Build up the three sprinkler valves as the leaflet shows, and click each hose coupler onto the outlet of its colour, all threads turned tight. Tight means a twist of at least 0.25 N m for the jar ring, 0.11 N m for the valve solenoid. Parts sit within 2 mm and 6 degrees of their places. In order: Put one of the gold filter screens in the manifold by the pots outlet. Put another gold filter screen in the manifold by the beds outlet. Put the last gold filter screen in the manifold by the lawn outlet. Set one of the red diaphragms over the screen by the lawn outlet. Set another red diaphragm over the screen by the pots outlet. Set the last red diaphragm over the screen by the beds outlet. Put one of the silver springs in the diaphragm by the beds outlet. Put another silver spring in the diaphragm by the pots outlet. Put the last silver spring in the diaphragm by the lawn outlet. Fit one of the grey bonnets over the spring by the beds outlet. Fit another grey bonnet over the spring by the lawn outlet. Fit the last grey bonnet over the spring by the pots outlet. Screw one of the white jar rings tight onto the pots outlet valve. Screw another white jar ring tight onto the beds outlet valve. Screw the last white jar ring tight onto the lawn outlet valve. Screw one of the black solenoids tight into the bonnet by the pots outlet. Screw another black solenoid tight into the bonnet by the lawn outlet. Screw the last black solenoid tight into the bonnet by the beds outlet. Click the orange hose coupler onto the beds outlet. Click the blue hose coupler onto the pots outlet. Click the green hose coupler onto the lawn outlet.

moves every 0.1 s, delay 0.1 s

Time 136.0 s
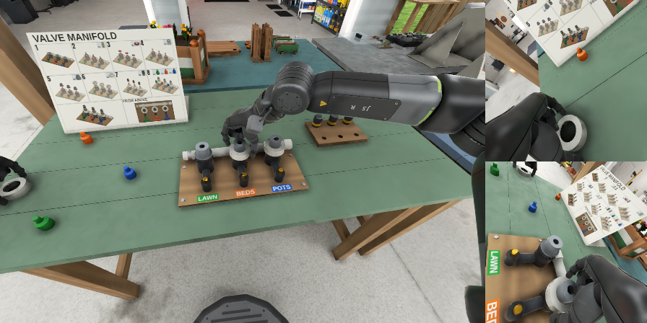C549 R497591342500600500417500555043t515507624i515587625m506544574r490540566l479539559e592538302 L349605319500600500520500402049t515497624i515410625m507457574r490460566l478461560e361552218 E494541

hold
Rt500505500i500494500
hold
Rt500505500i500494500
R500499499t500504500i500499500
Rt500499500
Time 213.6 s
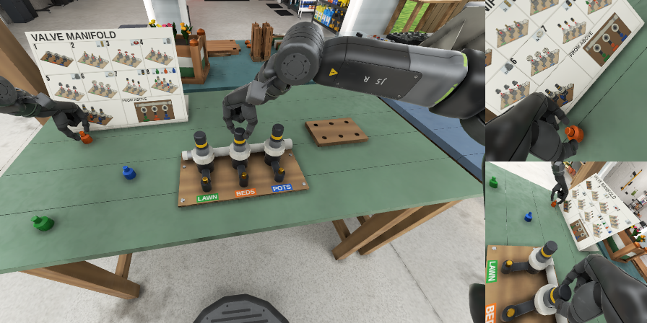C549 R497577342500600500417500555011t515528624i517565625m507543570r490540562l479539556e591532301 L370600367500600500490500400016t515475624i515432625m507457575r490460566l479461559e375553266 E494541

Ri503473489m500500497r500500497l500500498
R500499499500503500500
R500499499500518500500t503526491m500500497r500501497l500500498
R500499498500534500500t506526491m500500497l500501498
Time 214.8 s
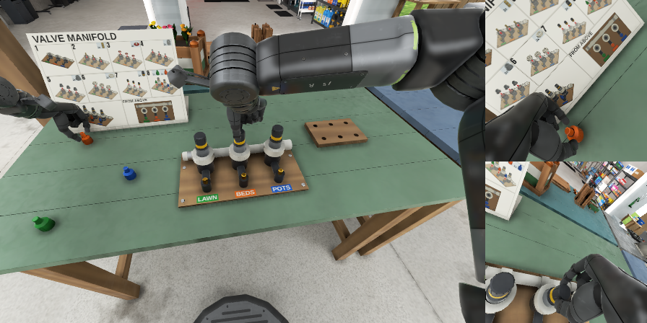C549 R497577342500600500535500594012t516528624i520564626m507545562r490542556l478542551e566518304 L370601368500600500490500400016t515475624i515432625m507457575r490460566l479461559e375553267 E494541

R499499499500533500500e466496502
R499499499500532500500
R500498499500532500500t512528490r500501499
R500499499500531500500e471495497
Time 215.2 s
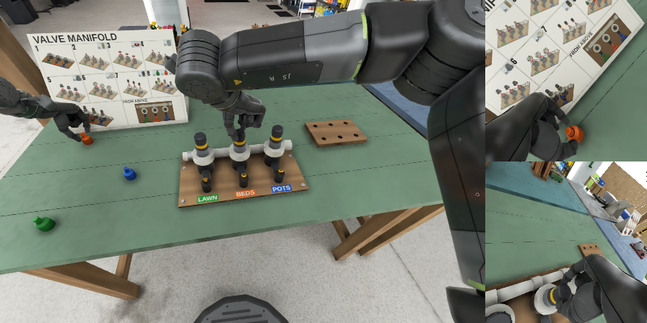C549 R497578342500600500573500569011t513528624i521563626m507545562r490542556l478542551e555517305 L370601368500600500490500400016t515475624i515432625m507457575r490460566l479461559e375553267 E494541

R500498499500524500500
R500498499500516500500t515528489r500501500
R501499499500498500500 L501498499
L502499499
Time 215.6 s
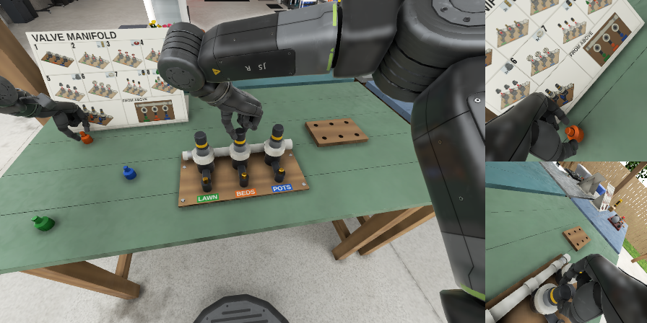C549 R498577342500600500586500551011t511529624i522564626m507545562r490543556l478542551e549515304 L370601367500600500490500400016t515475624i515432625m507457575r490460566l479461559e375553266 E494541

hold
hold
hold
Rt513522492i498475489 Lt500498500i500502500
Rt505509498i498491497 Lt500496500i500505500
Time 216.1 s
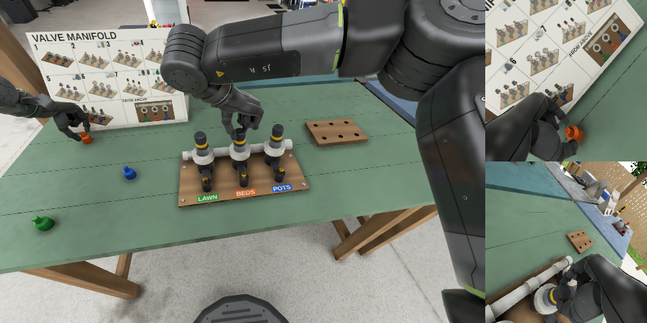C549 R498577342500600500582500557011t512529624i521564626m507545562r490543556l478542551e551515304 L370601368500600500490500400016t515475624i515432625m507457575r490460566l479461559e375553266 E494541

Rt501500500i501500500 Lt500496500
Rt502499500i504501500 Lt500496500i501505500
Rt502499500i502501500 Lt500497500i501505500
Rt501498500i501501500 Lt500497500i501505500
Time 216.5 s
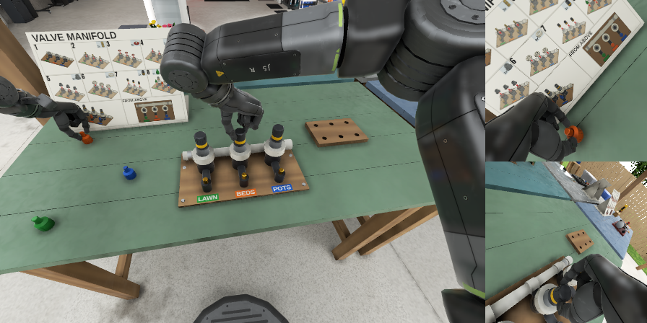C549 R497577342500600500582500557014t512527624i520566626m507545562r490543556l478542551e551515304 L371601367500600500490500400010t515471624i515437625m507457575r490460566l479461559e375553266 E494541

Rt500494500i501504500m500500501r500499501l500500501 Lt500497500i500505500
Rt502490500i499512500m500499505r500498504l500498504 Lt500496500i500505500
Ri496511500m500498507r500499503l500499503 Li500505500
Ri496505500m500498507r500498506l501498505 Lt499500500i500501500
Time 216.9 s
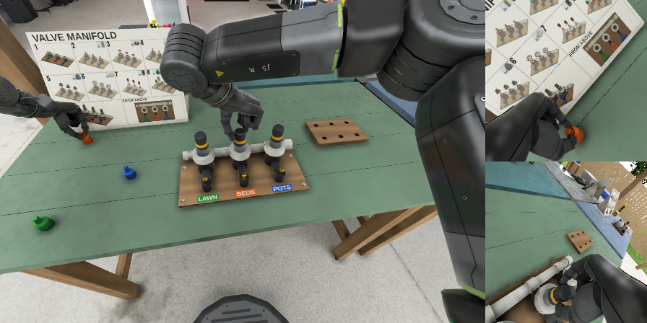C549 R497577342500600500583500556022t513521624i521571626m507545564r490542557l478541552e551515304 L371601368500600500490500400003t515468624i516442626m507457575r490460566l479461559e375553266 E494541

Ri496500499m500500506r500500504l501500503 Lt500495499i501506498m500500499
Rm500500505r500500504l500500503 Lt501490497i502510496m500500497r500500497l500500497
R501498499i498500500r500500502l500500502 L501498499t502487496i502512495l501500497
R502491499r500500502 L504491497m500500497r500500497
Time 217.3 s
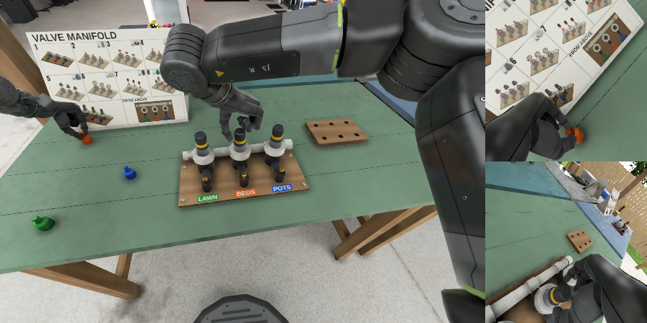C549 R497577342500600500583500556029t514516624i516576625m507544573r490541563l478540557e551515304 L371601368500600500490500400002t515467624i516445625m507457574r490460565l479461559e375553266 E494541

R503484498500499500500r500500502 L509483493500501500500t502487496i502512496m500500497r500500497l501499498
R515483491500495500500r500500502l501500501 L520476486m500500497l501500498
R529487482500491500500r500499501e534483490 L532474478500502500500m500500497r500500497l500500498
R542493477500488501500r500499501e547479484 L540473472500503500500m500500497r500500497l500500498
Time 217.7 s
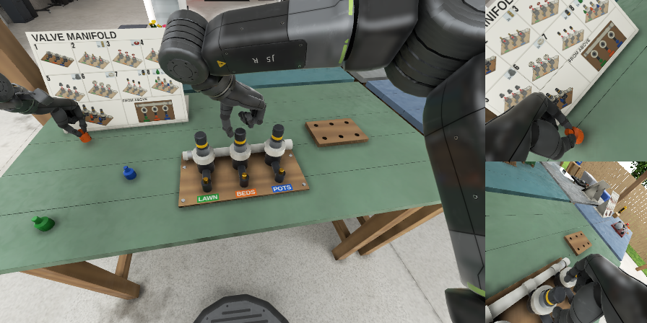C549 R501572339500600500580500560029t514516624i515577626m507543574r490541566l479540559e559510301 L376595364500600500489500401001t515466624i516445626m507456569r490460561l479460555e372550261 E494541

R548497475500486501500l500499501e554484481 L543472470500503500500
R551499477500484500500 L544473470500503500500m500500497r500499498l500499498
R551499480500483500500 L545474470500504500500
R552499483500482500500 L546474471499504499500m500500497r499499498l500499498
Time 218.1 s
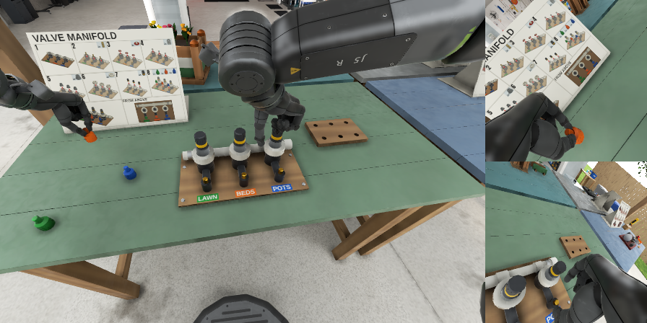C549 R520571331500600500566500575029t514516624i515577626m507543574r490540566l478539560e583507293 L393584352499600501485501401001t515466624i516445626m507456566r491460558l479460553e368547253 E494541

R552500484500482499500 L547476471499504499500
R552500484500482499500 L549480472500504500500e500491498
R551500485499482500500 L551484474500504500500m500499499r500498499l500499499e502489502
R552502486499482500500 L553489477499504500500
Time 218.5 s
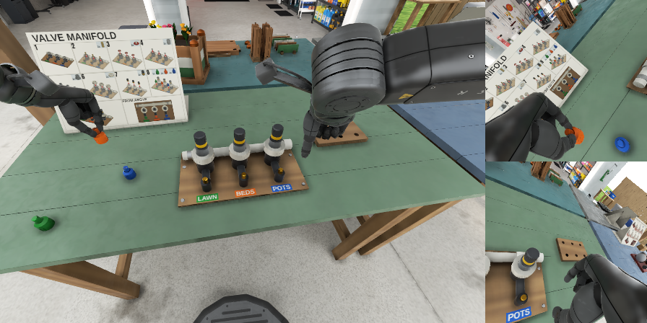C549 R541571324500600500544500590029t514516624i515577626m507543574r490540566l478539560e610516278 L412575340499600501479500402001t515466624i516445626m507456564r490459556l478459551e367543251 E494541

R553503488500482500500 L555493479499504499500
R554505489500482500500 L556497480499504499500
R554506489500482500500 L557498480500505500500
R553507489500483499500 L556499481500505500500e515488524
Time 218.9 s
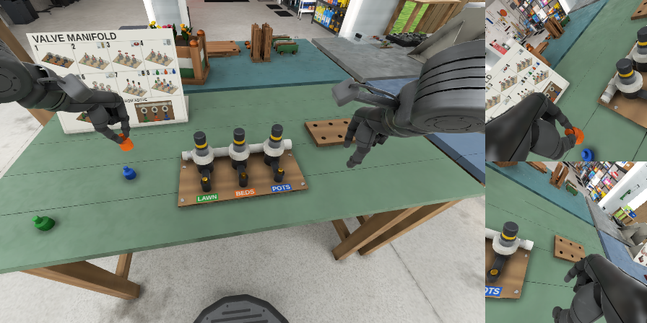C549 R562573319499600500520500598029t514516624i515577626m507543574r490540566l478539560e630537256 L434573332500600500474500403001t515466624i516445626m507455563r490457556l478458550e370541259 E494541

R553507489500484499500 L556500482500504500500
R550507490500486500500 L556502485500504499500
R544508492500488500500 L557504487500504499500
R532509495500491499500 L557507491500504499500
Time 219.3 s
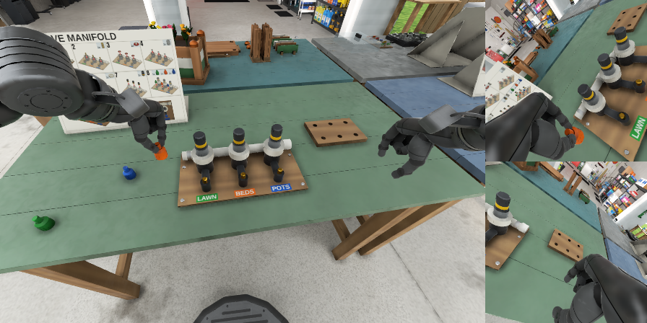C549 R581576316499600500500500600029t514516624i515577626m507543574r490540566l478539560e635554240 L454574326500600500469500405001t515466624i516445626m507455563r490457556l478458550e376537268 E494541

R519509497500494499500 L556509495500504500500e538491537
R508506498 L556512499499503500500
L555513501500503499500
L552515502500503499500
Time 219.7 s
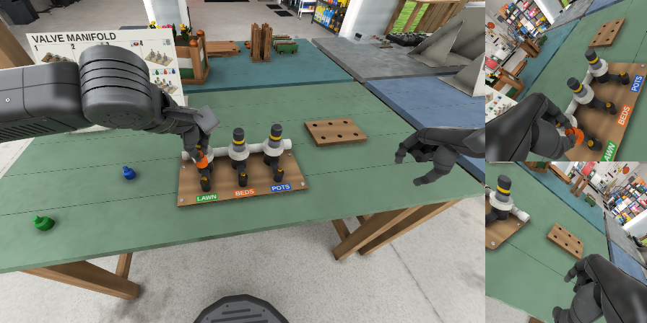C549 R590580314499600500491500600029t514516624i515577626m507543574r490540566l478539560e634562231 L481578324500600500463499407001t515466624i516445626m507455563r490457556l478458550e396535286 E494541

L547514502
L534514501500502500500e533504518
L520514500e519504510
L507509500
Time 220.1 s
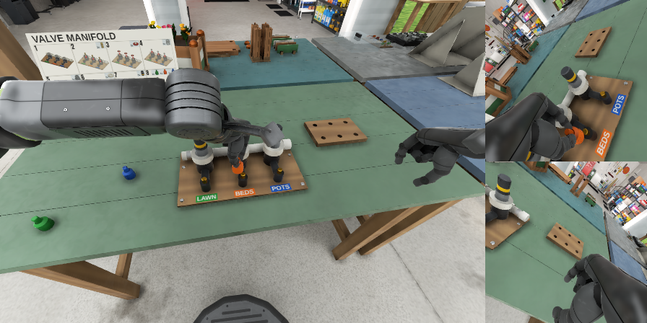C549 R590580314500600500491500600029t514516624i515577626m507543574r490540566l478539560e634562231 L498584324499600499460499408001t515466624i516445626m507455563r490457556l478458550e409536294 E494541

hold
hold
hold
R500499499 Lt503487496
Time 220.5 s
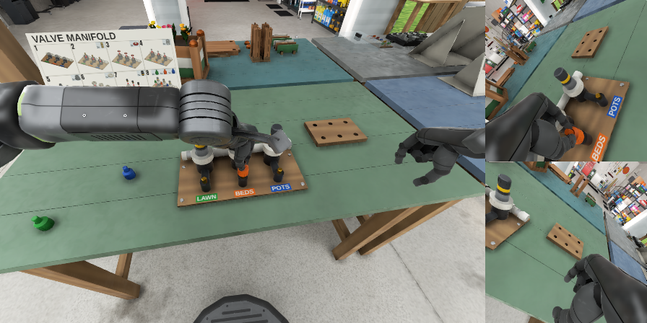C549 R590580314500600500491500600029t514516624i515577626m507543574r490540566l478539560e634562231 L500586325500600500460500408001t515466624i516445626m507455563r490457556l478458550e410537295 E494541

hold
hold
R498499499 L497499499
R497499499
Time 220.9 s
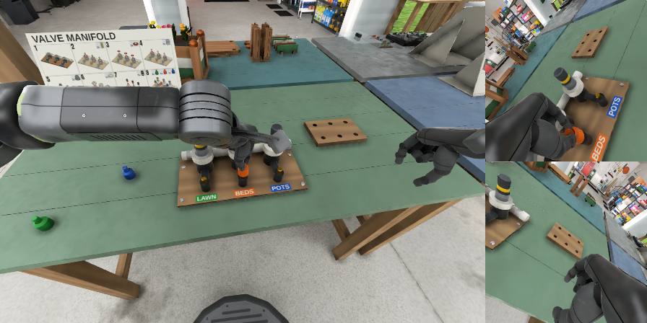C549 R590580314500600500491500600029t514516624i515577626m507543574r490540566l478539560e634562231 L499586324500600500460500408001t516466624i516445626m507455563r490457556l478458550e410537294 E494541

hold
hold
hold
L500503500504500499500
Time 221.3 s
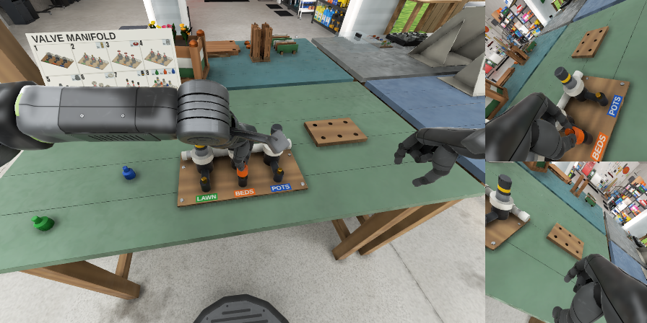C549 R590580314500600500491500600029t514516624i515577626m507543574r490540566l478539560e634562231 L499586324500600500460500408001t516466624i516445626m507455563r490457556l478458550e410537294 E494541

L500506500506500499500
L499507499505500499500
L499506499
L499507499
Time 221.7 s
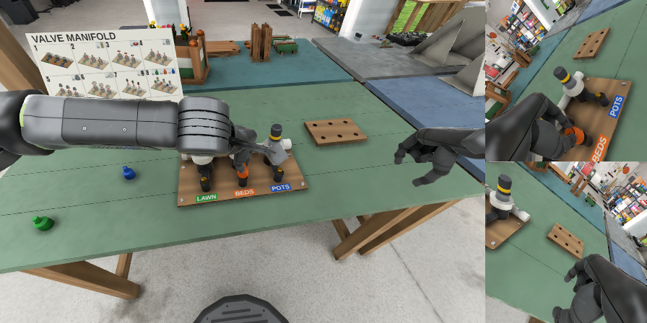C549 R590580314500600500491500600029t514516624i515577626m507543574r490540566l478539560e634562231 L499589325501600506460506408001t516466624i516445626m507455563r490457556l478458550e409538294 E494541

L500507500
hold
L499500499
hold
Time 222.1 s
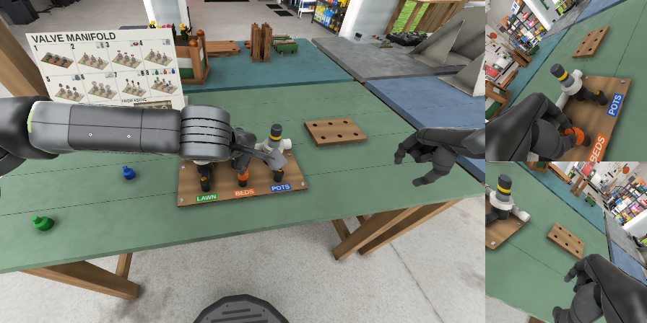C549 R590580314500600500491500600029t514516624i515577626m507543574r490540566l478539560e634562231 L500591325501600506460506408001t516466624i516445626m507455563r490457556l478458550e409540295 E494541

hold
hold
L499503500
L499506500
L499509499
